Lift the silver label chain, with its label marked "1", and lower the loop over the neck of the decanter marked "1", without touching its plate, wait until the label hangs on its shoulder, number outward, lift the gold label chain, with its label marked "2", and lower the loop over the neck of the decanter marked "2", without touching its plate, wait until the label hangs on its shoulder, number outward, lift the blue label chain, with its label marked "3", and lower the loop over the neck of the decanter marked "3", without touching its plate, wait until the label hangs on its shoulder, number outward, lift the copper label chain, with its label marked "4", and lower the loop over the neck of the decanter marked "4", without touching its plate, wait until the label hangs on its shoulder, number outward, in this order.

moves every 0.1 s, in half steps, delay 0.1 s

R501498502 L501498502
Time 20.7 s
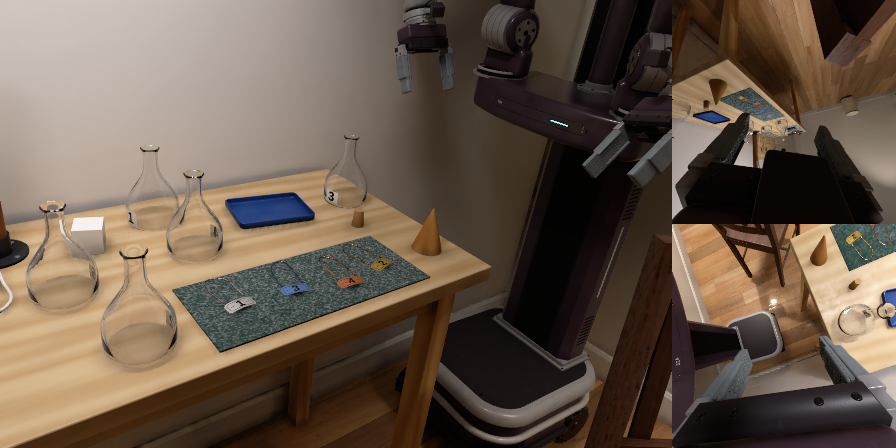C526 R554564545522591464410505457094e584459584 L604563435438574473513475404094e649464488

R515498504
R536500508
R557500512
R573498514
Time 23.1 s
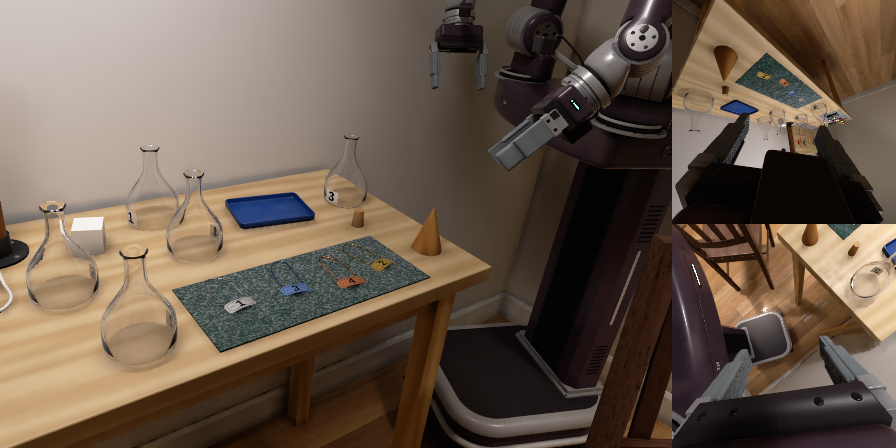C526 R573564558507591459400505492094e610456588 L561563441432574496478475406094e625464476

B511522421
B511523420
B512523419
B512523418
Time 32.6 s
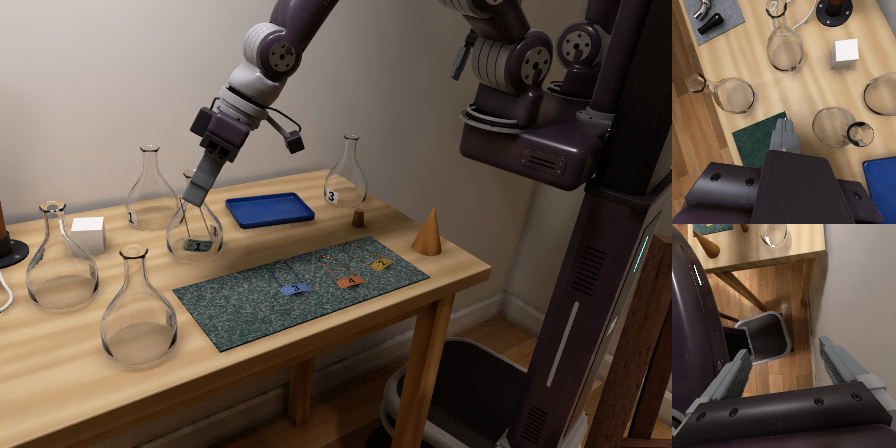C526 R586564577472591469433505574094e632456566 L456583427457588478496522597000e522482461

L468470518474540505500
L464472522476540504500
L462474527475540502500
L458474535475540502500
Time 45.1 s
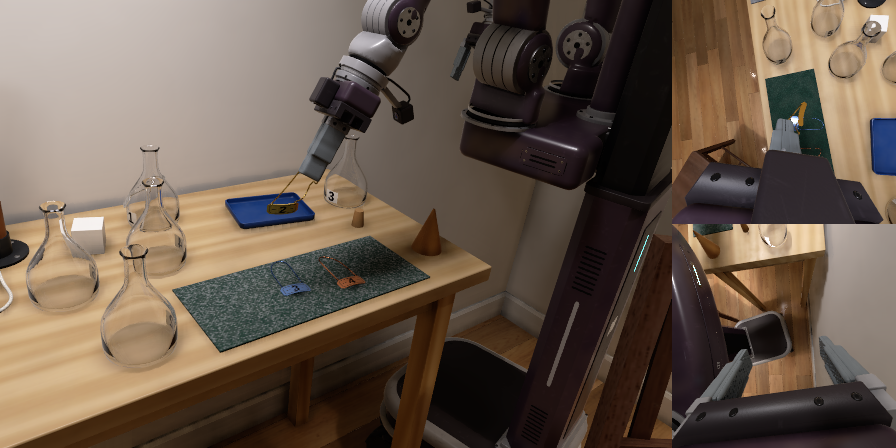C526 R586564577472591469433505574094e631455567 L497570425461587469471520594000e551464468

L460460441480520498500
L469472457484516498500
L473476466487514499500
L475478467488514498500
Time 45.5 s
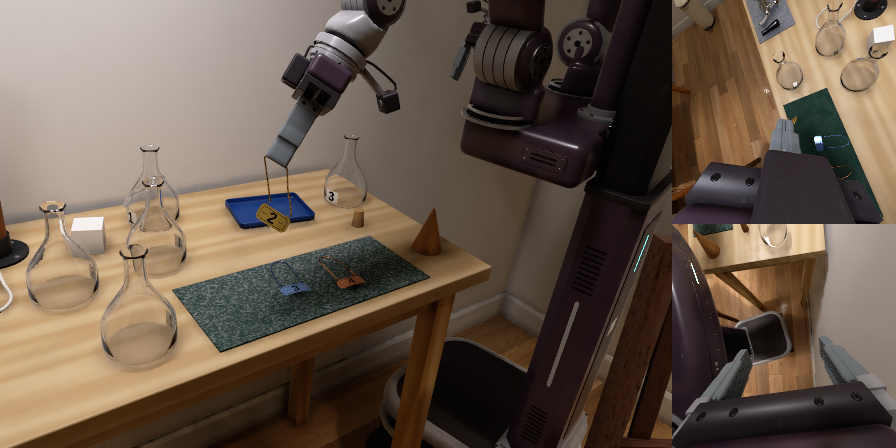C526 R586564577472591469433505574094e631456567 L487561412457582463489536593000e548463464

L463476459488518497500
L443474444482524494500
L431480436479528492500
L425486436480530489500
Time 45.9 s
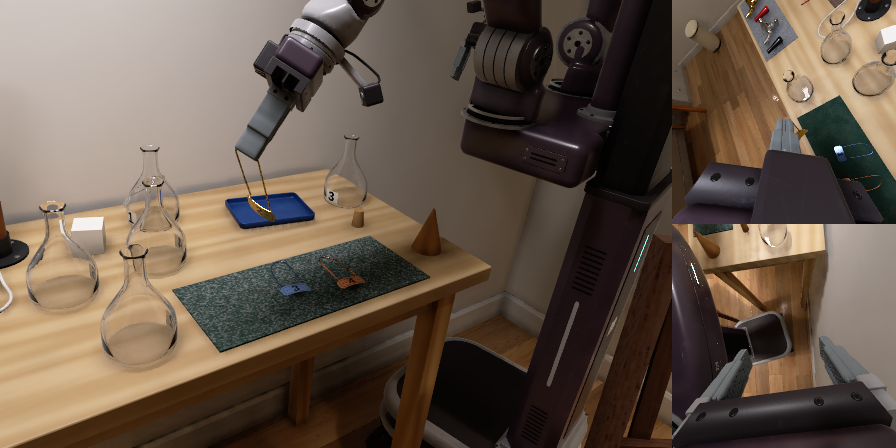C526 R586564577472591469433505574094e631456567 L476555401454579460504547588000e543466460

L424492439479530487500
L424500443479528487500
L429510452483526490500
L435520460485522491500
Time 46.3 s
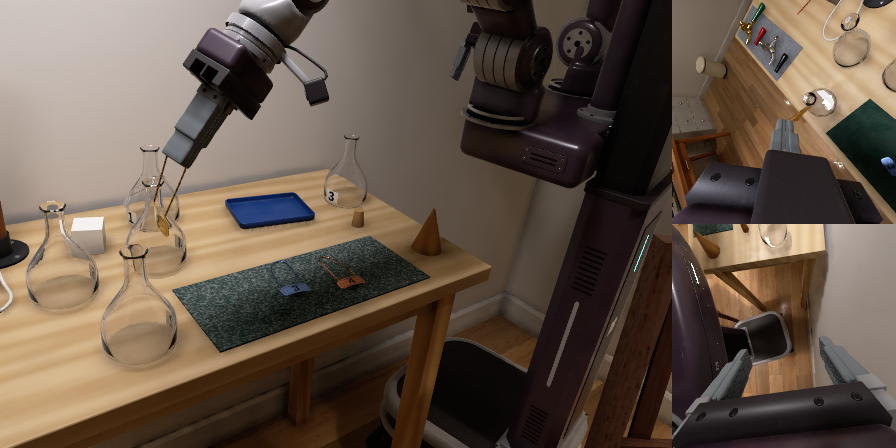C526 R586563577472591469433505574094e631456567 L459554387453579460529557577000e533477451

L445530469489516494500
L455540480492512497500
L465544489496508500500
L477542497
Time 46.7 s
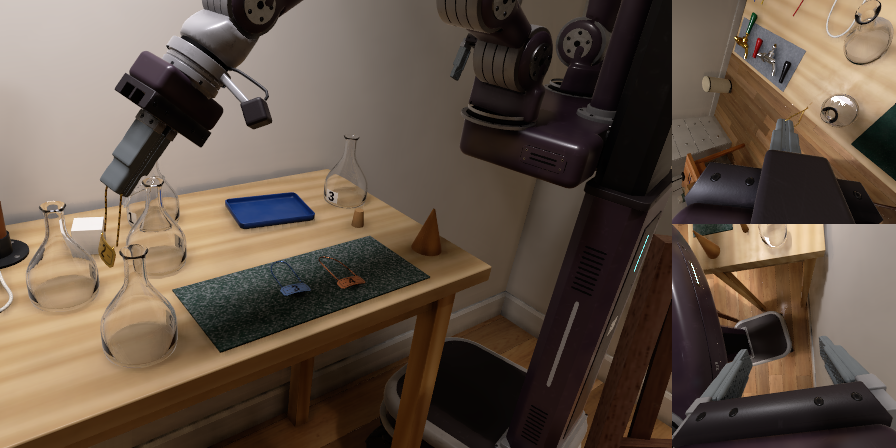C526 R586563577472591469433505574094e631456567 L447561380452578460543560567000e524491444

L485534500
L492522501
L497514503
hold
